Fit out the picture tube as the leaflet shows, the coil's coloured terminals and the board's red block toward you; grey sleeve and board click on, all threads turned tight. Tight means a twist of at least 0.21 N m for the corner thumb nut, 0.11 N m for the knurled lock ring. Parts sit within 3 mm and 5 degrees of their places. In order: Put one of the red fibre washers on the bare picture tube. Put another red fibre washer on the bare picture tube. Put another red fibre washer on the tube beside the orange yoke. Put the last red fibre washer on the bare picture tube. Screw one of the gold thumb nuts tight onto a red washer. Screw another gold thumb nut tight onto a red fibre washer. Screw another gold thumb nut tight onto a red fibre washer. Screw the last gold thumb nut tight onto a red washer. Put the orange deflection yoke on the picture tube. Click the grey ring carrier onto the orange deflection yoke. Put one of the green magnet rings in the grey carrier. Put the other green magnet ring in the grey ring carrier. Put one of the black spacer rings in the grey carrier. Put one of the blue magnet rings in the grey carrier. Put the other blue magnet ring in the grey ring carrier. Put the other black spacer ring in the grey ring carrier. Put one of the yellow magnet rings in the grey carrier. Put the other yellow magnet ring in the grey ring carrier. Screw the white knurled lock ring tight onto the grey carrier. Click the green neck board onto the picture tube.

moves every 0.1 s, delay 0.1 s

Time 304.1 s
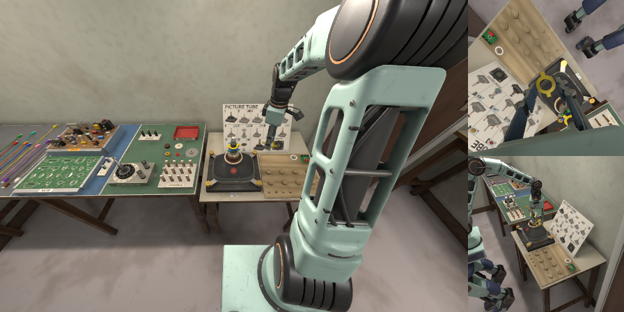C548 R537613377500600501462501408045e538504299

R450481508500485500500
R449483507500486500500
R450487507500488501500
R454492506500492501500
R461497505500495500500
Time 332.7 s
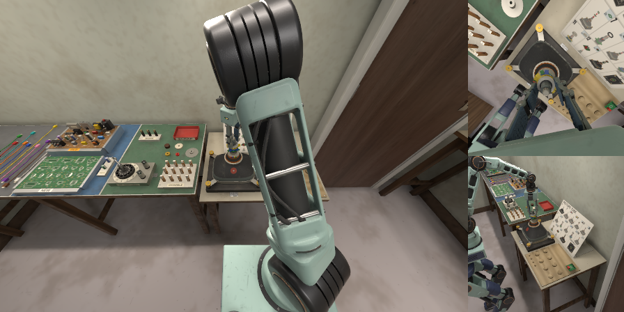C548 R499619383500600501562500579041e504511303

R500500500500520500500
hold
hold
R500500500500500500510
hold
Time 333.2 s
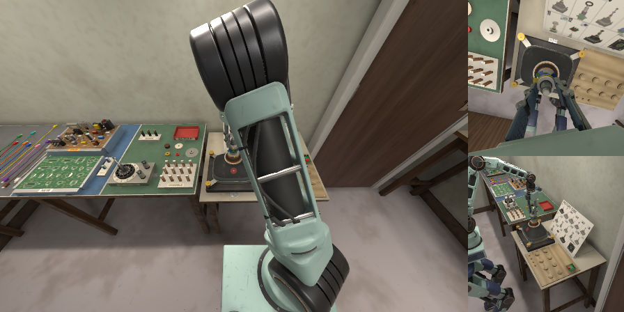C548 R499619383500600501586500550041e501512303

hold
hold
R501500500500496500500
R500500500500478500500
R500500500500459500500
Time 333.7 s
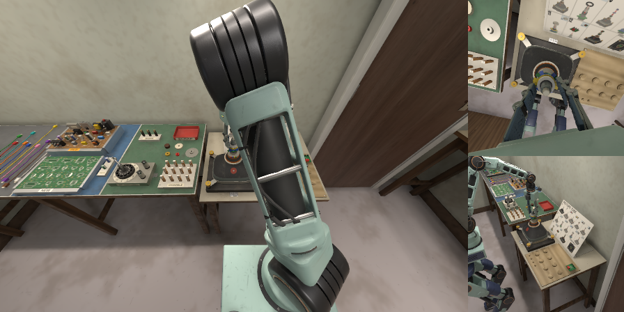C548 R500619383500600501585500552051e502512303

R500500500500450500500
R500500500500449500500
R500500500500448500500
R500500500500449500500
R500500500500448500500
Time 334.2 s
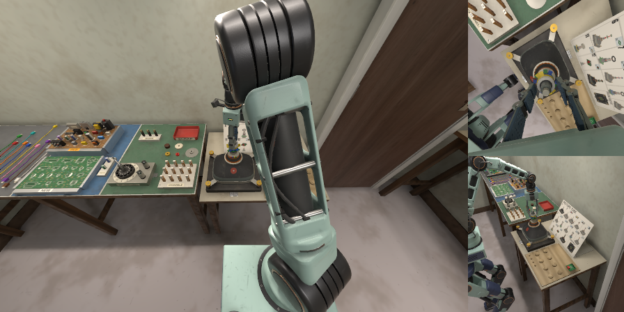C548 R499619383500600500513500599051e508510304

R500500500500449500500
R500500500500449500500
R500500500499448500500
R501500500499448500500
R501500500500448500500
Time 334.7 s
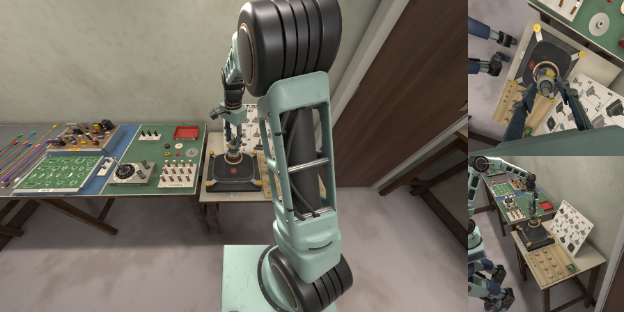C548 R499619383500600500425500566051e514510306

R500500500500449500500
R500500500500448500500
R500500500500449500500
R500500500500449500500
R500500500499449500500
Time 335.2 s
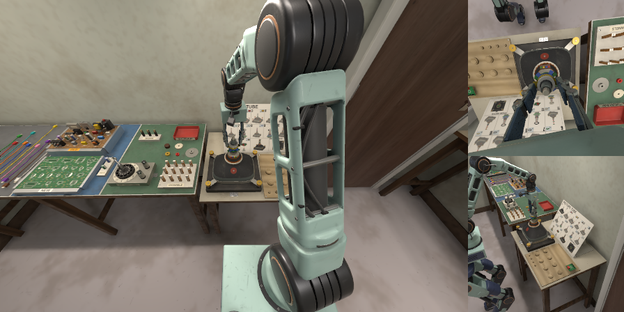C548 R500619383500600500404500474051e520509307

R500500500499448500500
R500500500500449500500
R500500500500452501500
R500500500500470501500
R500500500500490500500
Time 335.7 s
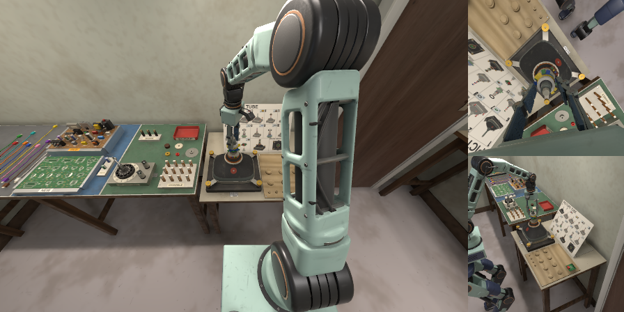C548 R499619383500600500466500406051e526509309

hold
R500500500
R501500500500501500481
hold
R500500500
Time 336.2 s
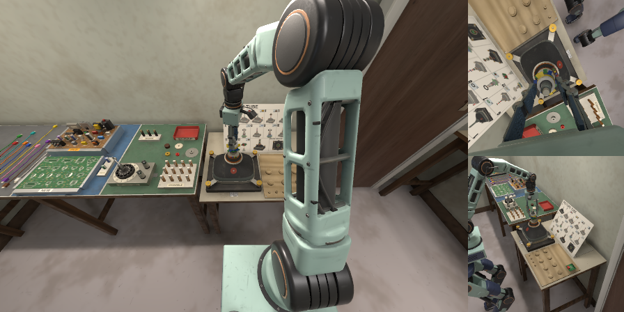C548 R499619383500600500475500403050e526509309

hold
hold
hold
R500500500500503500500
R500501500500522500500
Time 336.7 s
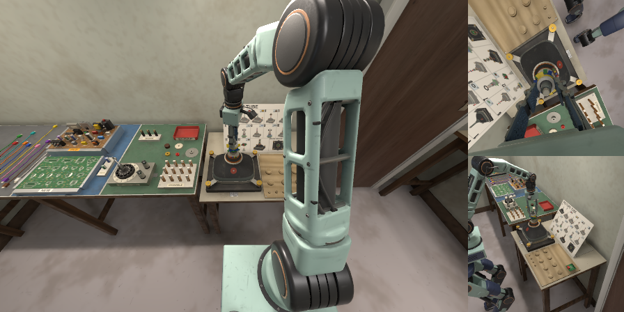C548 R500619383500600500474500403040e526509309

R500501500500542500500
R500501500500551500500
R500501500500554500500
R500501500500554500500
R500501500500552500500
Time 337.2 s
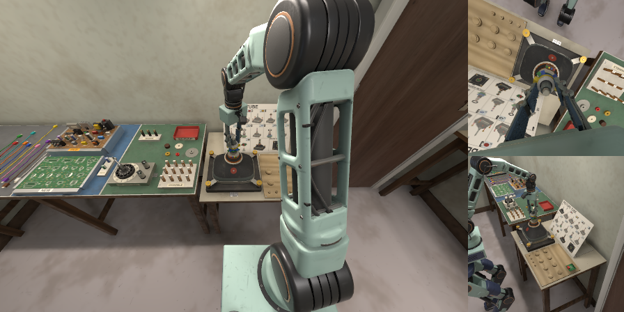C548 R500619383500600500416500446040e522509308

R500501500500553500500
R500501500500553500500e485501497
R500501500500553500500
R500501500500553500500
R500501500500553500500
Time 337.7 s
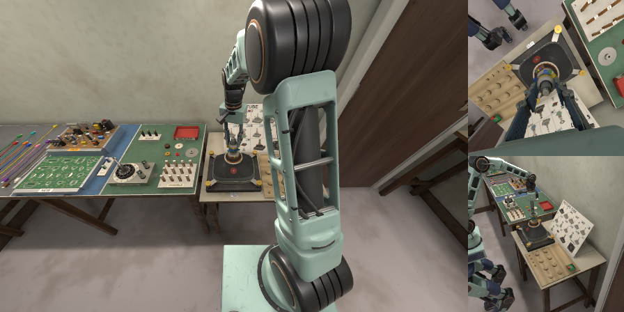C548 R499619383499600500409499542040e515509306

R500500500500553500500
R501500500500552500500
R501500500500552500500
R501500500500553500500
R501500500500552500500
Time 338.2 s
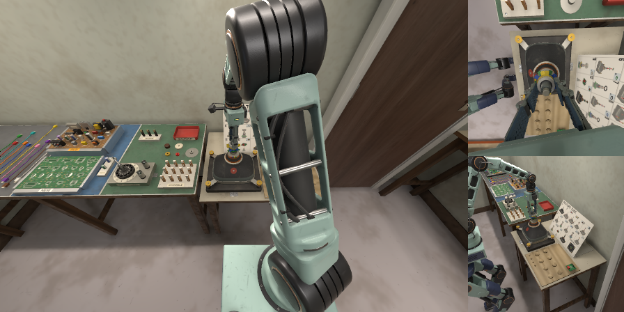C548 R499619383499600500486499599040e510510304

R500500500500544499500
R500500500500535499500
R501500500500531500500
R501500500500530500500
R500500500500531500500
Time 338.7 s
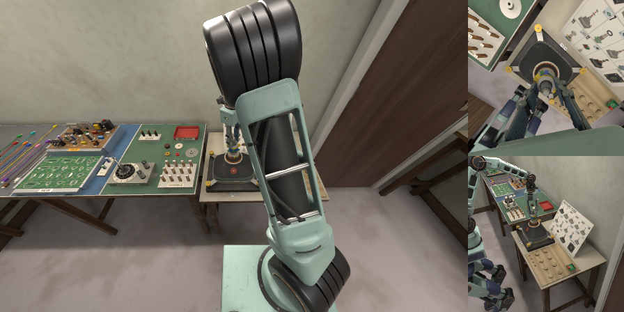C548 R499619383500600501561500580040e504511303

R500500500500528500500
R500500499500517500500
R500500499500506500500
hold
hold
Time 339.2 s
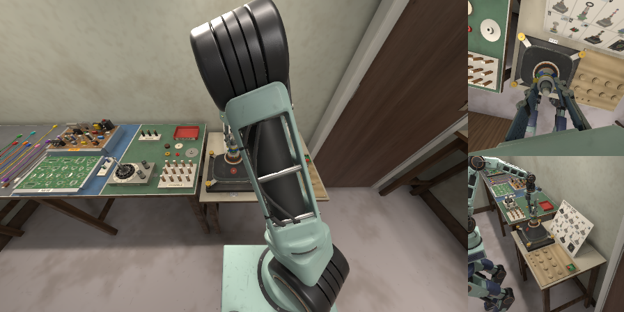C548 R499619383499600501586500551040e501512303

R500500500499509500500
R500500500499516500500
R500500499500512500500
hold
hold
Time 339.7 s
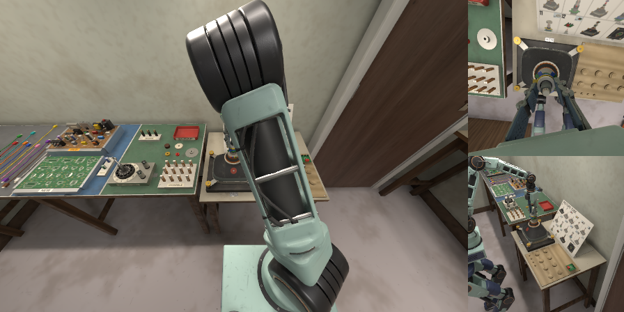C548 R499619383500600501593500538040e500512303

R500500500500505500500
R500500500500508500500
R500500500500506500500
hold
hold
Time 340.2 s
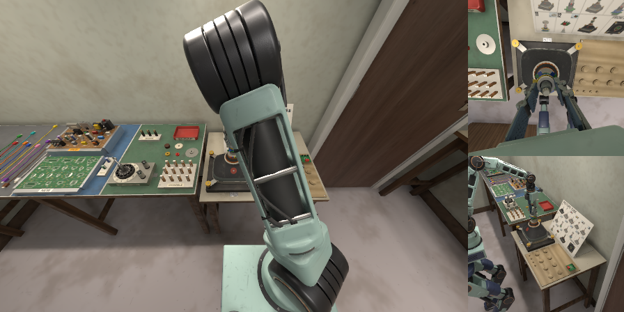C548 R499619383500600501595500531040e500513302

R500500500500501500511
hold
hold
hold
hold
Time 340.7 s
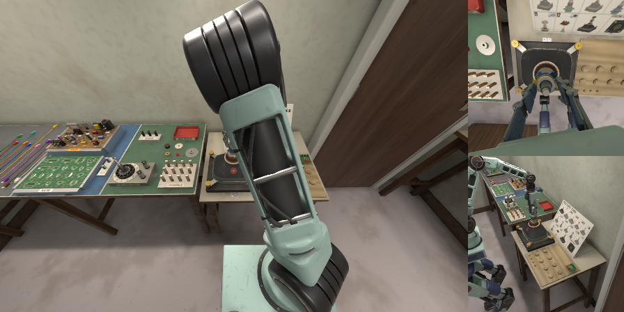C548 R499619383500600501595500530051e500513303

hold
R500492500
R500482500500500500518
R500471500500499500500
R502467500500498500500
R509472502499496500500
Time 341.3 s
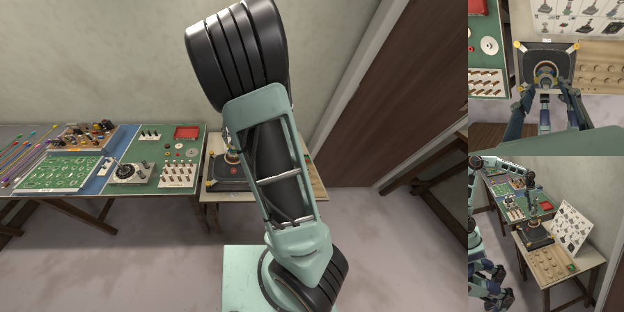C548 R499612383500600501595500530063e501511300

R518482504499493500500
R530494507500487500500
R541504508500480500500
R547512510500472500500
R546517511500467500500
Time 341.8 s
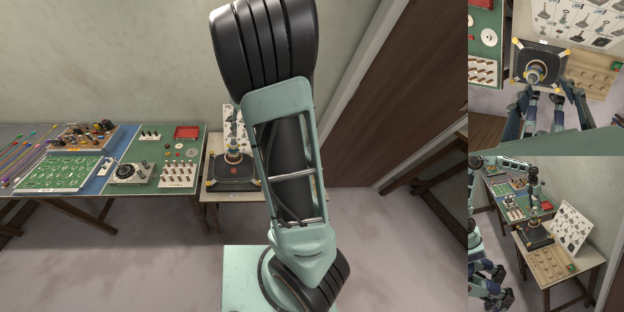C548 R512604386500600501587500549069e508509301

R546520510500464500500
R545522509500462500500
R544523510501462500500
R544523510501462500500
R544524509500462499500
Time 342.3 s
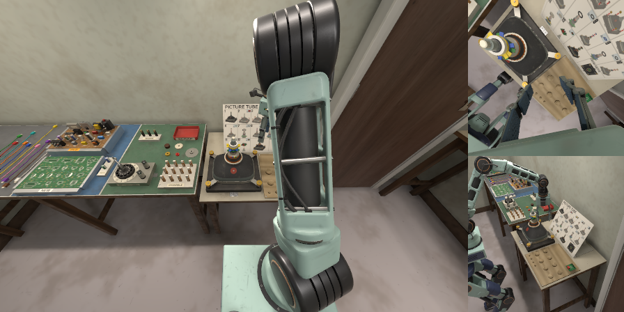C548 R538616391499600500536500593069e520512312

R543525509500462499500
R542526509501462500500
R543526509501462500500
R542526509500462500500
R542527509500462500500
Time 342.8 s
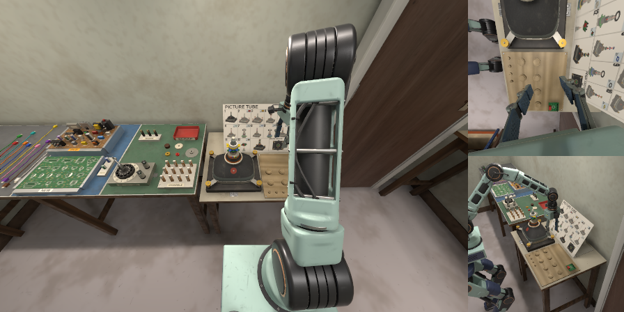C548 R561629396500600500466500594069e534520322

R542528509501462500500
R541527509501462500500
R542528509501462500500
R542529509501463500500
R541529508501466500500
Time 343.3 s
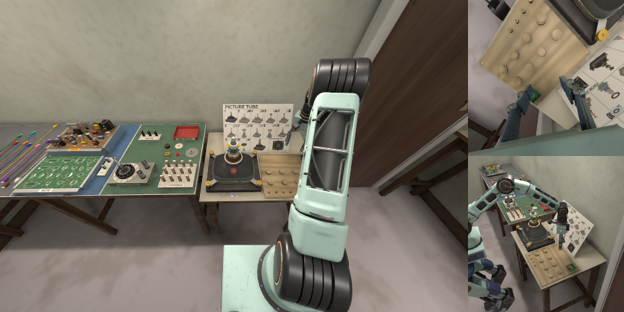C548 R585645401499600500412500548069e553533331

R540530508501471500500
R539530508500479499500
R535529508500486499500
R526523506501492500500
R518517504
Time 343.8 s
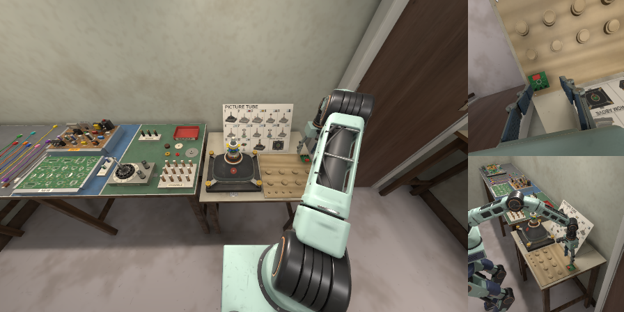C548 R606661405500600499400500502069e569552336

R508509502
R502503501
hold
hold
R500507500500500499500
